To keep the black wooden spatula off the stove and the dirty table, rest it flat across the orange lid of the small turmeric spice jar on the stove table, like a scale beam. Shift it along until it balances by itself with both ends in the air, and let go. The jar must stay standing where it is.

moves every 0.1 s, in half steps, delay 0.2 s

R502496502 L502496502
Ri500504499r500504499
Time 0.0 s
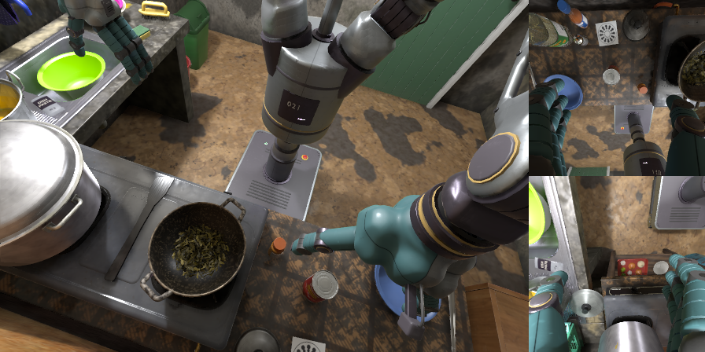C557 R395643445500600500595500468202t500381732i537616735m500616735r463616735e460478494 L571623281500600500405500531201t500620732i537383734m500383734r463383734e612495377

Ri500517493r500517493
Ri500527487r500527487
Ri500537478r500537478
Ri500526483r500526483
Ri500519485r500519485
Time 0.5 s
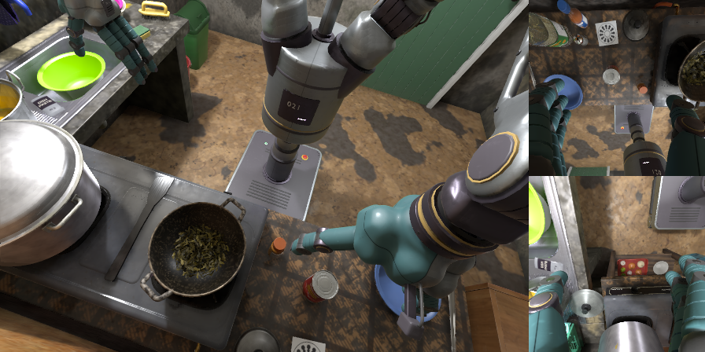C557 R395643445500600500595500468202t500381732i537638725m500616735r463638725e460478494 L571623281501600500405500531201t500620732i537383734m500383734r463383734e612495377

Ri500510492r500510492
hold
Rt500501500
R509498494500498500500t500506500m500494500 L510498506
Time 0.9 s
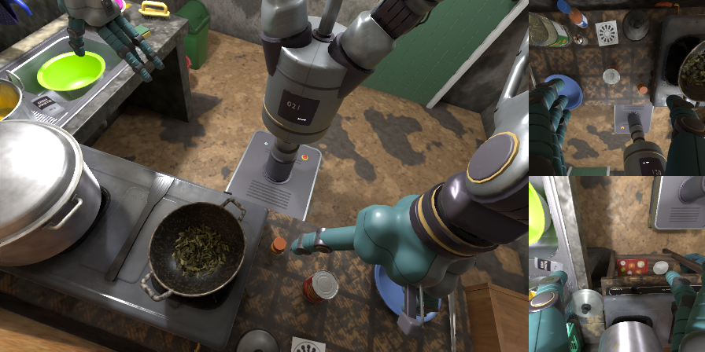C557 R395643445500600500595500468202t500380732i537664707m500616735r463664707e460478494 L571623281501600500405500531201t500620732i537383734m500383734r463383734e612495377

R516500480500494500500t500512500m500489500 L517498515
R529504463500490500500t500511500m500489500 L530498524
R538508449500486500500t500509499m500489499 L542496532
R549514432500480500500t500507499m500489499 L554496542
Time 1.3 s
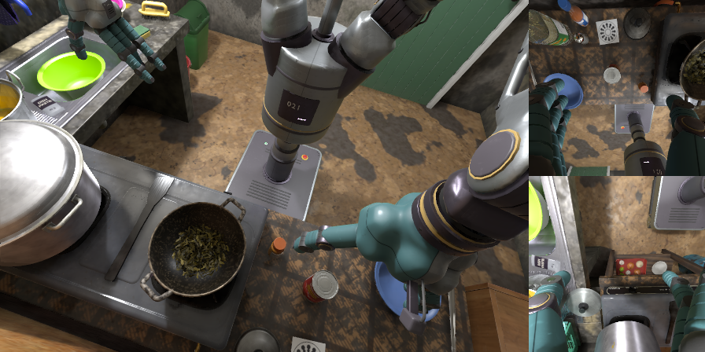C557 R397643442500600499596500471189t500389732i537664707m500607735r463664707e460478493 L573624283501600500405501531201t500620732i537383734m500383734r463383734e612494377

R558516416500476500500t500506500m500489500 L564496550
R564516407500474500500t500507500m500488500 L569496555
R565518404500472498500t500507500m500487500 L571496556
R564518406500472498500t500508500m500488500 L569496557
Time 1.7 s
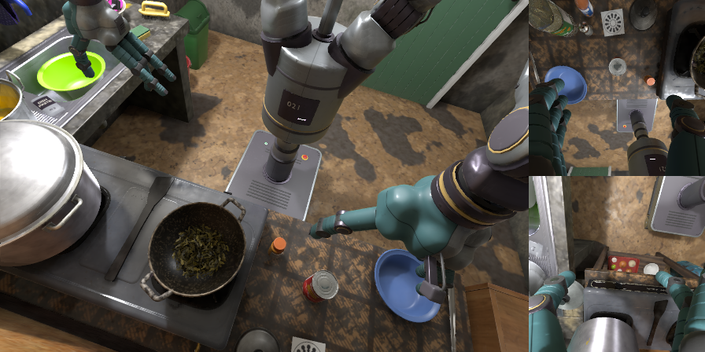C557 R407647427501600500599499485167t500398732i537664707m500594735r463664707e458480488 L584624291500600499405500532201t500620732i537383734m500383734r463383734e620487384

R564518406500474498500t500508500m500488500 L569496557
R563518405498474498500t500509500m500488500 L569496557
R563518403497474497500t500509500m500488500 L571498556
R561520405497474497500t500510500m500495500 L569496557
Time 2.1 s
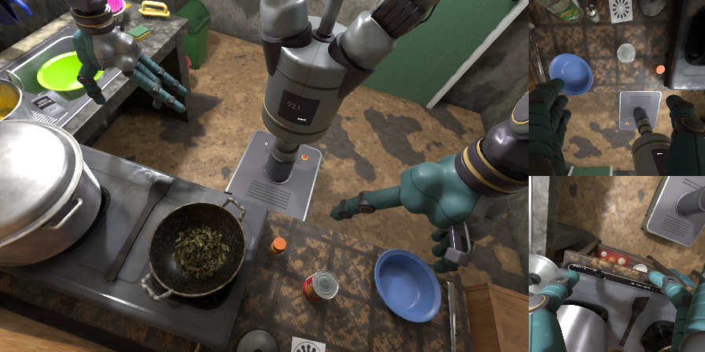C557 R418651410502600501600498502145t500406732i537664707m500580734r463664707e455484478 L596623302500600499405500532201t500620732i537383734m500383734r463383734e629480393

R559522405498474498500t500510500m500496500 L568496557
R557524402498472498500t500510500 L569496557
R554524400498474498500t500510500 L569498557
R550524401498474498500t500510500 L569496557
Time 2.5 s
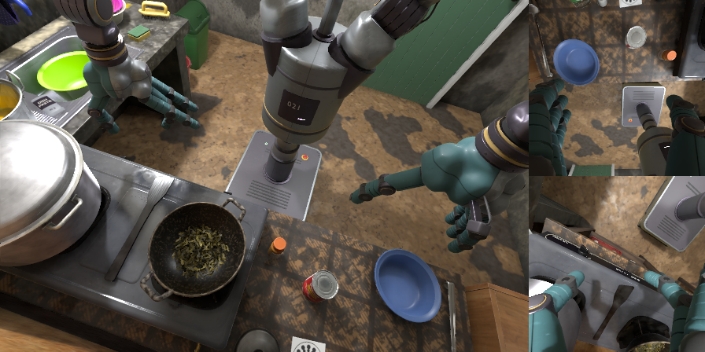C557 R432656387504600502597496524123t500418732i537664707m500570734r463664707e451490464 L611623315500600499405500532201t500620732i537383734m500383734r463383734e638475403

R550526399496474499500t500503500i500498502m500489500r500498502 L568496557
R546528400496478499500t500499500i500499500m500499500r500499500 L569496557
R542530399496484501500t500503500i500500499r500500499 L569496557
R537528404496492501500i500502498r500502498 L562496552
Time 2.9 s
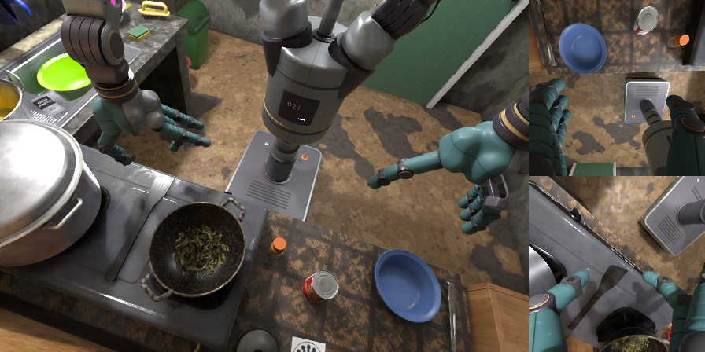C557 R443662366505600503590494542109t500426732i537663707m500564734r463663707e449500448 L625623326500600499405500532201t500620732i537383734m500383734r463383734e647471414

R531528414 L555498546
R519524428 L543498536
R514520440 L528496527
R509514455 L516496517
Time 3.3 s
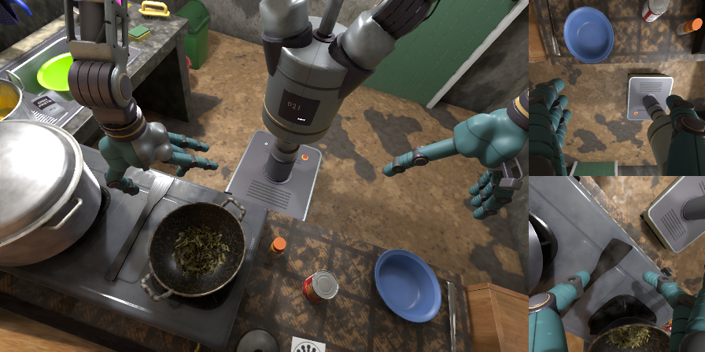C557 R450669347505600504588493547110t500429732i537665706m500567734r463665706e449511432 L637624336499600499405500531201t500620732i537383734m500383734r463383734e653469423

R505510468
R502504483
R501498494 L500496502
hold
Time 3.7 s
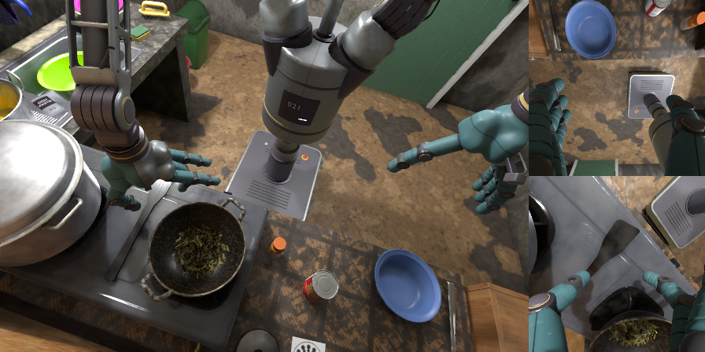C557 R452672337505600503588494547110t500429732i537665706m500567734r463665706e451518424 L640624339500600500405500531201t500620732i537383734m500383734r463383734e655468427

hold
hold
R500498502500498500500
hold
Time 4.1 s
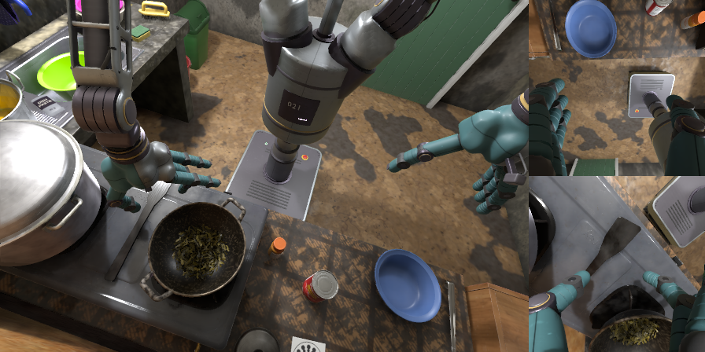C557 R452672337505600502588495547110t500429732i537665706m500567734r463665706e451518424 L641623339500600500405500531201t500620732i537383734m500383734r463383734e655468426

R500498502500500500500 L500494502
L501494504
hold
hold
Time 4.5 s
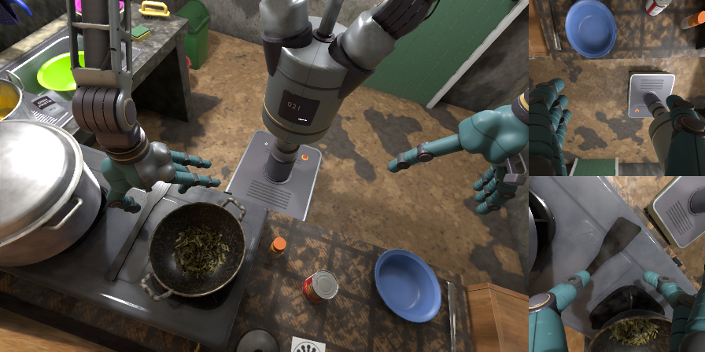C557 R452673337505600502588495547110t500429732i537665706m500567734r463665706e451518424 L641623339500600500405500531201t500620732i537383734m500383734r463383734e655468426

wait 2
R503500503
R505502503
R507504503
R507504503
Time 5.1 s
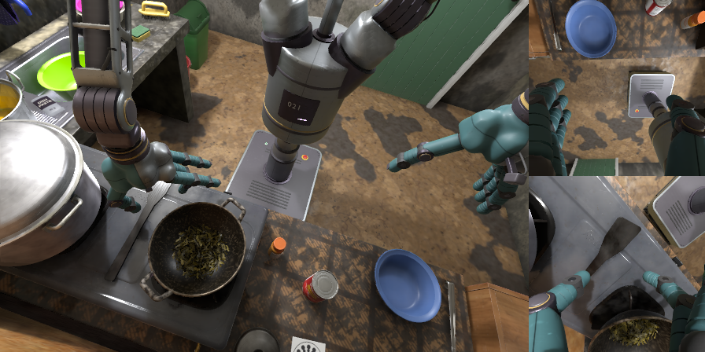C557 R453673337505600502588495547110t500429732i537665706m500567734r463665706e451518424 L641623339500600500405500531201t500620732i537383734m500383734r463383734e655468426

R507504505
R507504505
R507504503
R507504503
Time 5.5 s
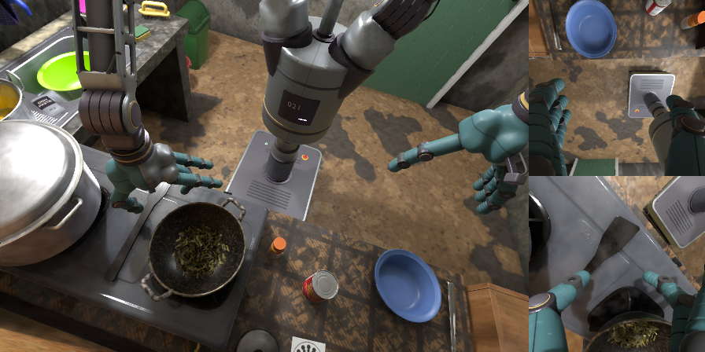C557 R454674337505600502588495547110t500429732i537665706m500567734r463665706e452518423 L641623339500600500405500531201t500620732i537383734m500383734r463383734e655468426

R507504505
R507504505
R507504505
R507504503
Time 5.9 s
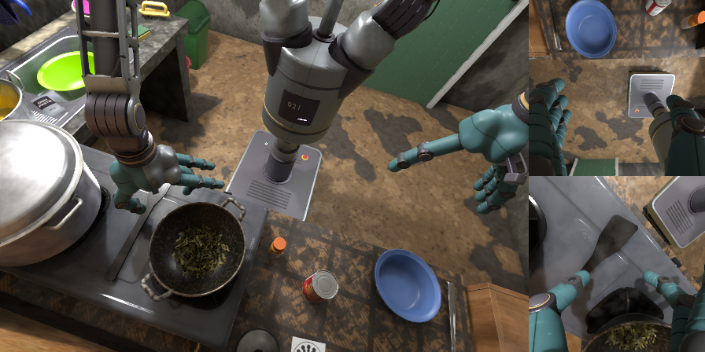C557 R455676337505600502588495547110t500429732i537665706m500567734r463665706e452519423 L641623339500600500405500531201t500620732i537383734m500383734r463383734e655468426

R504506501
R500508502
R500508502
R500508502
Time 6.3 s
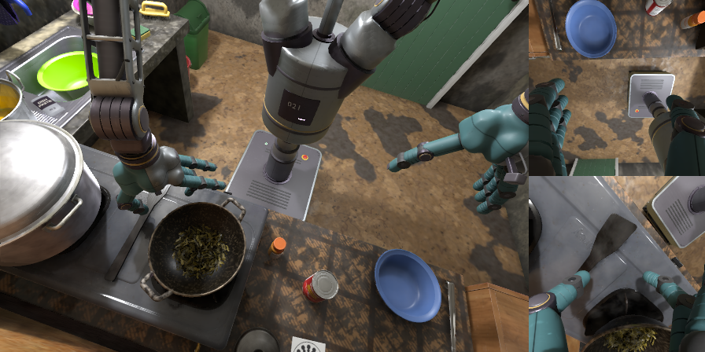C557 R456678337505600502588495547110t500429732i537665706m500567734r463665706e452519422 L641623339500600500405500531201t500620732i537383734m500383734r463383734e655468426

R500508502
R499508504
R499510504
R501510504
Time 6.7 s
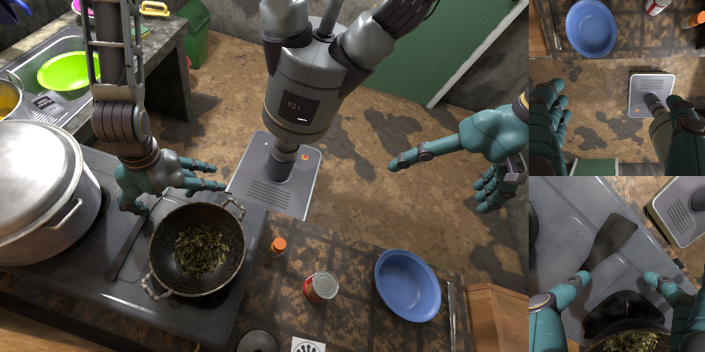C557 R456680337505600502588495547110t500429732i537665706m500567734r463665706e452521421 L641623339500600500405500531201t500620732i537383734m500383734r463383734e655468426

R500510502
R500508502
R501496504
hold
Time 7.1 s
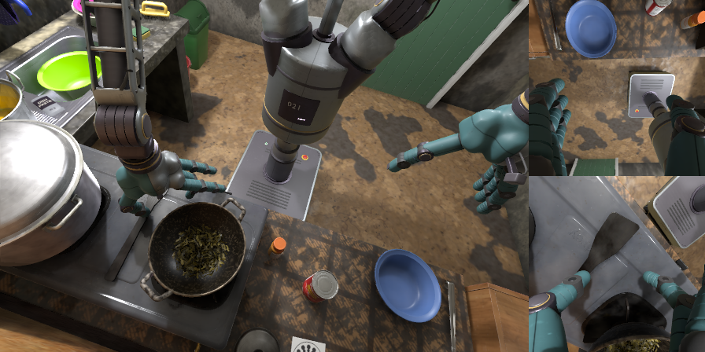C557 R456682337504600502588495547109t500430732i537665706m500567734r463665706e452522420 L641623339500600500405500531201t500620732i537383734m500383734r463383734e655468426

hold
hold
hold
hold
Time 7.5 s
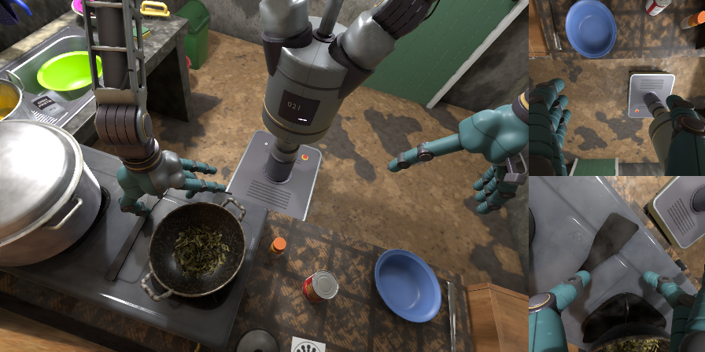C557 R456682338504600502588495547109t500430732i537665706m500567734r463665706e452522420 L641623339500600500405500531201t500620732i537383734m500383734r463383734e655468426

R500498500
R498502500
R499504504
R501504512
R501502522t500499500
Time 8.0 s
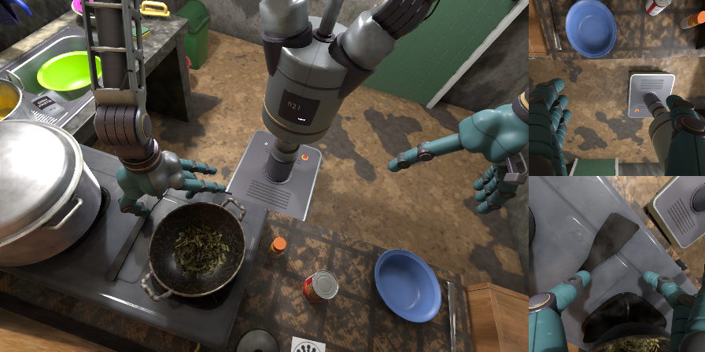C557 R456682337504600502588495547109t500430732i537665706m500567734r463665706e452522420 L641623339500600500405500531201t500620732i537383734m500383734r463383734e655468426

R501502535
R503500544
R505500554
R505500562t500501500
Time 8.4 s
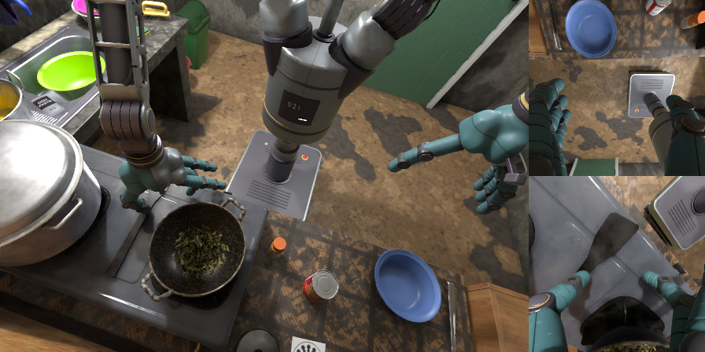C557 R457683341503600501588496548110t500429732i537665706m500567734r463665706e452520422 L641623339500600501405500531201t500620732i537383734m500383734r463383734e655468426

R506500564
R504500565
R505500562
R505500560t500502500
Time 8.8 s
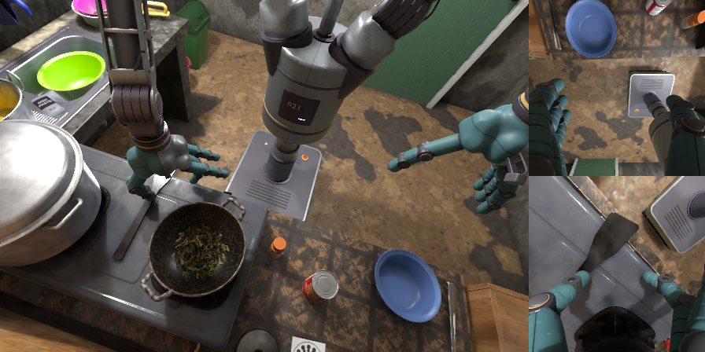C557 R458683353503600501588497548110t500429732i537665706m500567734r463665706e451514427 L641623339500600501405500531201t500620732i537383734m500383734r463383734e655468426

R505500554
R503500544
R501500535
R501502524
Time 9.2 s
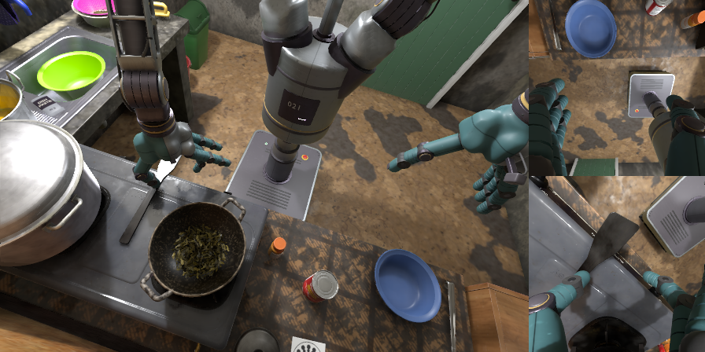C557 R459683364503600501588497548110t500429732i537665706m500567734r463665706e451509433 L641623339500600501405500531201t500620732i537383734m500383734r463383734e655468426

hold
hold
hold
R498492502502500498500t500505500m500496500
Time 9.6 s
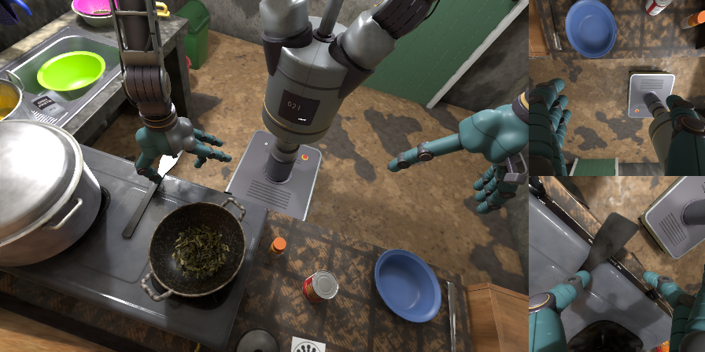C557 R459683368503600501588497548109t500429732i537665706m500567734r463665706e451507435 L641623339500600501405500531201t500620732i537383734m500383734r463383734e655468426

R496484501502502498500t500510500m500490500
R486480491502514498500t500512500m500488500
R476482483502528498500t500512500m500488500
R468486476502536500500t500512499m500488497
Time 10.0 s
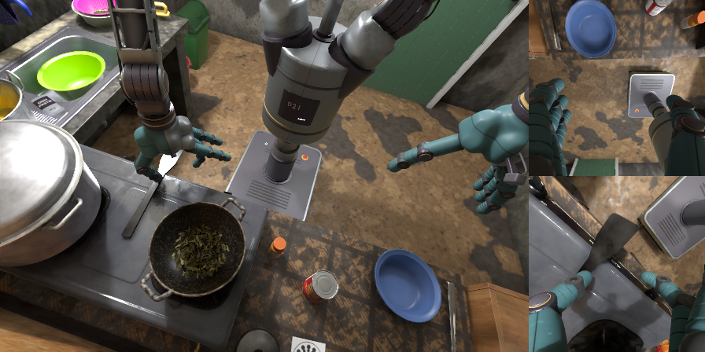C557 R458682368504600501588496547102t500433732i537665706m500564734r463665706e451507436 L640623339500600501405500531201t500620732i537383734m500383734r463383734e655468426

R466492477502538500500t500512492m500488490
R466496475500538500500t500512486m500489485
R466498477500538500500t500510482m500489480
R466500477498538502500t500511483m500489486
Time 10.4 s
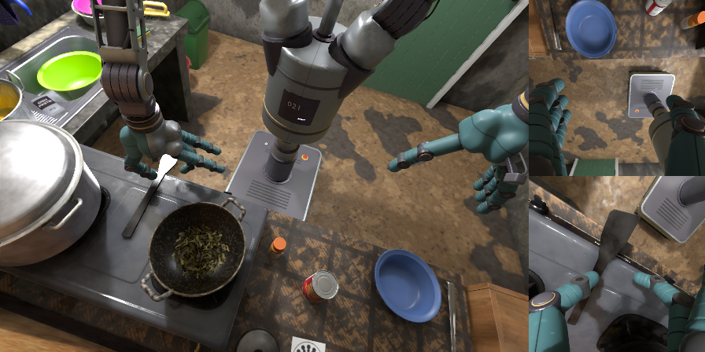C557 R451679362505600502597494522066t500450728i537665706m500545728r463665706e450508435 L641623339500600500405500531201t500620732i537383734m500383734r463383734e655468426

R469504478498538502500t500510488m500497492
R473516481500538502500t500507494m500498498
R478524484500534502500m500497500
R486528493498522502500t500497508i500498501m500496499r500498501
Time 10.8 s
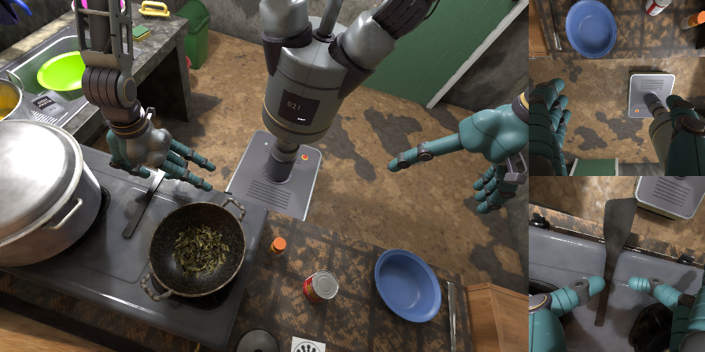C557 R445680357506600500600494493041t500465708i537665706m500534711r463665706e450511433 L641623339500600500405500531201t500620732i537383734m500383734r463383734e655468426

R493524497t500497508i500493506m500488496r500493506
R498520502t500498500i500501500m500499500r500501500
R500512502t500502495
R500504502t500502496
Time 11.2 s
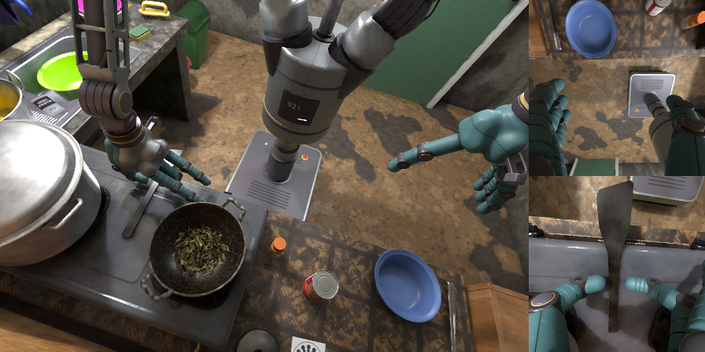C557 R442687355506600500598494480034t500464713i537661709m500527708r463661709e449515429 L640623339500600500405500531201t500620732i537383734m500383734r463383734e655468426

hold
R500498502500500500500
hold
hold
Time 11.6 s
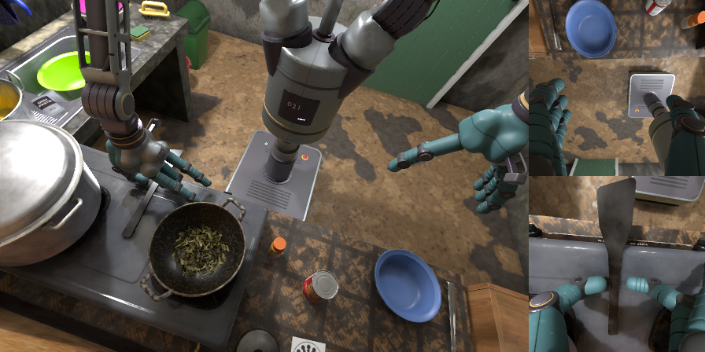C557 R442688355505600500598495480036t500466708i537664707m500530710r463664707e449516428 L641623339500600500405500531201t500620732i537383734m500383734r463383734e655468426

R500498500500502502500
R498498500500504502500
R498500498498506502500
R498500498498506502500
